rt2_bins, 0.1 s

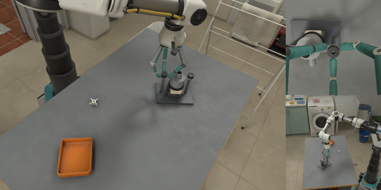R 384 -533 122, 0 0 -100, -66 75 0, 29, tips 0 -21 199, 18 10 199, -18 10 199. Base. Camera 64 -1062 706, 27 59 -76, 94 -34 7

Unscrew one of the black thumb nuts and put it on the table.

0 128 128 128 128 128 87 213 128 128 128 128 128 128 128 128 128 128 128 128
